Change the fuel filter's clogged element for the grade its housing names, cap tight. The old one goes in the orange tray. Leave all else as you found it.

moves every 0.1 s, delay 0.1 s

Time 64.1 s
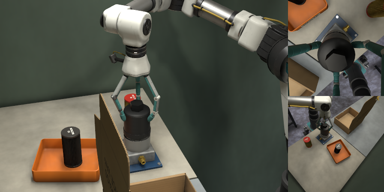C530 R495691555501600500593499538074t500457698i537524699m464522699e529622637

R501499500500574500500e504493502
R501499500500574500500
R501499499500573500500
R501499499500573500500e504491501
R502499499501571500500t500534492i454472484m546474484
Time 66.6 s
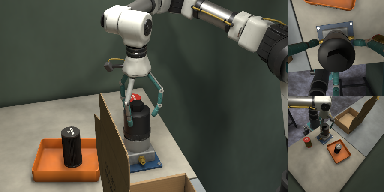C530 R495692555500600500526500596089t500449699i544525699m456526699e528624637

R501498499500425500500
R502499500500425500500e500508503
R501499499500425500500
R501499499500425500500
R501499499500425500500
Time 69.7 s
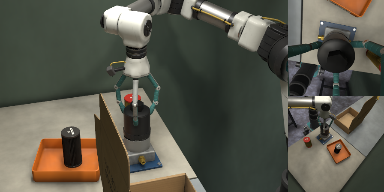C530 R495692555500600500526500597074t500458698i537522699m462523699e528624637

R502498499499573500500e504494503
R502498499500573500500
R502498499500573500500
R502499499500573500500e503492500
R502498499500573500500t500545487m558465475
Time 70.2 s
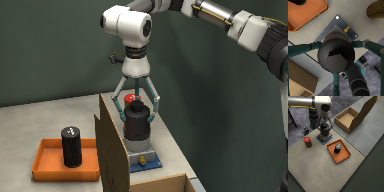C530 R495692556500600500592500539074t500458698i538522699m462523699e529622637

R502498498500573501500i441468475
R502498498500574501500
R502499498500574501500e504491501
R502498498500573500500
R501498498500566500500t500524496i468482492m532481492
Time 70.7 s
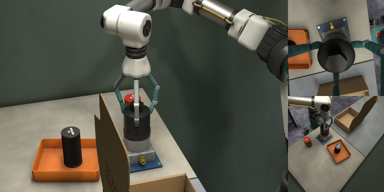C530 R495692556500600500581500442074t500458698i537522699m462522699e530619637

R501498498500553500500t500501500i500500501m501500500
R501498498500536501500t500499500i501500500m499501500
R501499498500520501500t500499500i501501500
R501499498500501501500t500499500i500501500m498500500
R501499498500479500500t500499500i501502500m498501500
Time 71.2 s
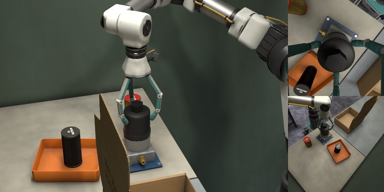C530 R495692556500600500526500404079t500455699i540522700m460524699e531616636

R501499499500459500500t500495500i504503500m496502500e499507502
R501499499500443500500t500495500
R501499500500433500500t500496501i502501500
R501499500500428500500t500499501e499508503
R501499499500426500500
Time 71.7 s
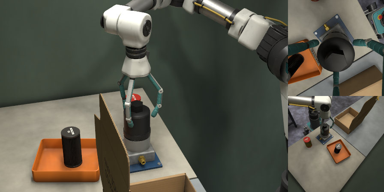C530 R495692555500600500572499431089t500449699i544525700m456525699e530618637

R501498499500425501500t500501500
R502499499500425501500
R501499499500424501500
R501499499500424500500e499509503
R502499499500425500500
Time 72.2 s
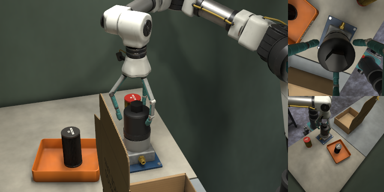C530 R495692555500600500596500526089t500449699i544525700m456526699e529622637

R502499499500425500500
R502499499500425500500e499509502
R501499499500425500500
R501499499500425500500
R501498499500425500500e500508503
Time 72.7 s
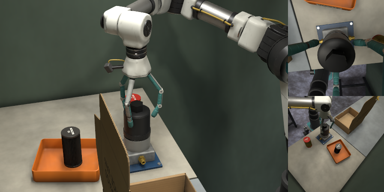C530 R495692555500600500526500597089t500449699i544525700m456526699e528625637

R501499500500425500500
R501498499500425500500
R501499499500424500500e500508503
R501499499500424500500
R501499499500425500500
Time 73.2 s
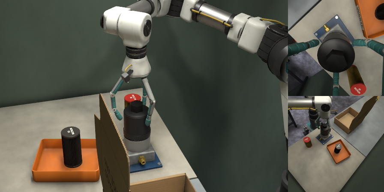C530 R495692555500600500430500571089t500449699i544525700m456526699e527628637

R502499499500429500500e500506502
R501499499500436500500
R501499499500449500500t500505500i496498500m504497500
R501499499500466500500
R501499499500481500500t500505500i496497500m504497500
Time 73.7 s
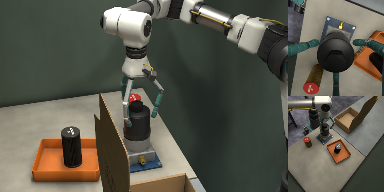C530 R495692555500600500401500485087t500450699i543525700m457525699e527630637

R501498499500491500500t500505500i496497500m504498500
Rt500501500i496497500m501500500
Ri499500500
R501499499t500518497i478488496m523488496
Rt500537491i457475486m545475486
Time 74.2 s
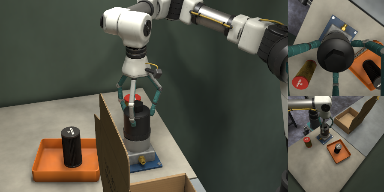C530 R495692555500600500405500468077t500455699i538522700m460522699e527630637

Rt500550484i442466474m560466475
Rt500548485
R500498499500505500500i442466475
R500498499500514500500t500546486
R500498499500529500500e502496502
R500498499500547500500
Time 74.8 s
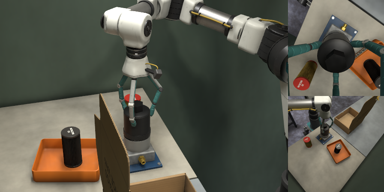C530 R495692555500600500404500473074t500458698i538521699m462522699e527630637

R500498499500561500500
R500499499500570500500
R501499499500573500500e503493502
R501498499500574500500i441468474m558466475
R501498499500574500500
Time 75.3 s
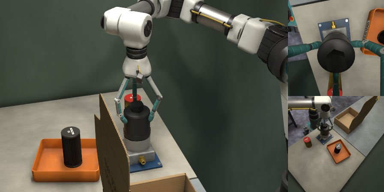C530 R495692555500600500413500549074t500458698i537521699m462522699e527628637

R501499499500574500500
R501499500500574500500e502494502
R501498500500574500500
R501498500500574500500
R502498500500574500500
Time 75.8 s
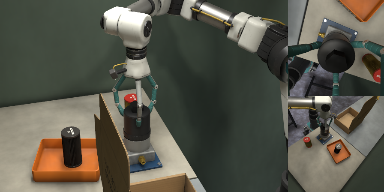C530 R495693555500600500496500600074t500458698i537522699m461522699e528625637

R502498499500574500500e503494502
R502498499500573500500
R502498499500573500500
R502498499500573500500e503493501
R502498499500574501500
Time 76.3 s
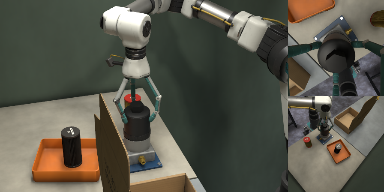C530 R495693555500600500583499556074t500458698i537522699m462522699e529623637

R502498498500574501500
R502498498500574501500e503492500
R502498498500574500500
R502498498500574500500
R502498498500574500500e503491499
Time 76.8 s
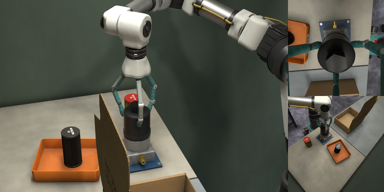C530 R495693556500600500586500449074t500458698i537522699m462522699e530619637

R502498497500566500500t500524495i468482492m532482492
R501498497500553500500t500501500i500500501m500500501
R501498497500536500500t500499500i501501500m499500500
R501498498500520500500m499501500
R501499498501504500500t500500499i500502500m498501500
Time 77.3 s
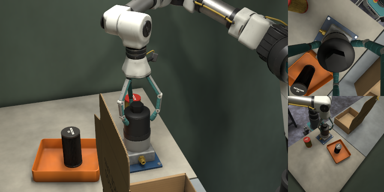C530 R495693555501600499529499404078t500455698i540522700m460523700e530616637

R501499499501490501500t500499500i501502500m498501500
R501499499500472501500t500495501i504503500m496502500
R501499499500454500500t500494501
R501499499500440500500t500496501e499508503
R501499499500432500500t500499500
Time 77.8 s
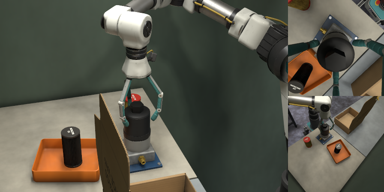C530 R495693555500600500553500415089t500449699i544526700m456525699e530618637

R501499499500429500500t500501500
R502499500500428500500
R501499500500427500500e499509503
R501499500500427501500
R501498499500427501500
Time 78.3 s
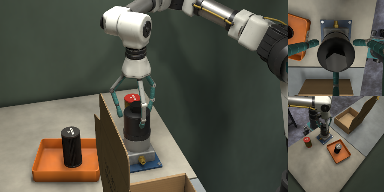C530 R495693555501600500599499487089t500449699i544526700m456525699e529621637

R502499499500427500500
R501499499500427500500e499508501
R501499499500427500500
R501499499500427500500
R502498499500427500500
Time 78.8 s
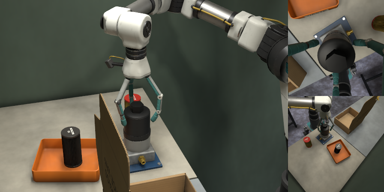C530 R495693555500600500563500577089t500449699i544526700m456525699e528624637

R501499499500427500500e500506502
R501499499500427500500
R502499499500427500500
R502499499500427500500
R501499499500427500500
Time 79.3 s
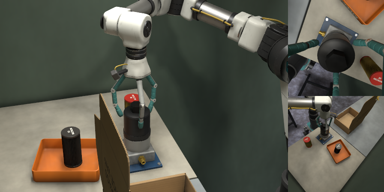C530 R495693555500600500468500595089t500449699i544526700m456525699e528626637

R501499499500427500500e500508503
R501498499500427500500
R501499499500427500500
R501499499500435500500e500506502
R501499499500448500500
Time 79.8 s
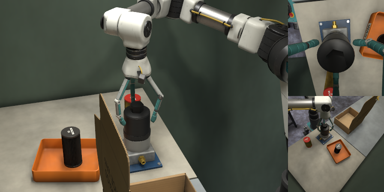C530 R495693555500600500403500523089t500449699i544526700m456525699e527629637

R501498499500463500500t500505500i496497500m504498500
R501498499500476500500
R501499499500486500500t500505500i496497500m504498500
Rt500505500i496498500m504498500
Rt500500501i496498500m501500500
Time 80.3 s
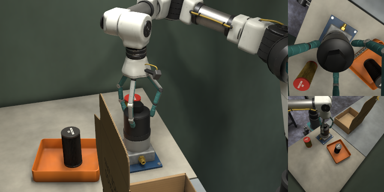C530 R495693555500600500405500470080t500454699i540523700m459523699e527631637

Rt500499500i495498500
R501499499t500510499i489494498m512494499
Rt500529494i467481491m535480492
Rt500545487i447469478m554469479
Rt500549485i442466474m559466475
Rt500547485
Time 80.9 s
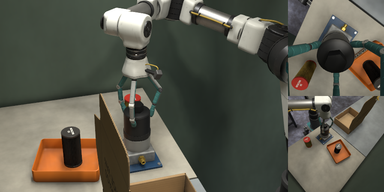C530 R495693555500600500405500468074t500457699i537521699m462523699e527631637

Rm558464475
hold
R500498499i442467474
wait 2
R500498499500509500500
R500498499500520500500
R500498499500539500500e502497502
R500499499500554500500
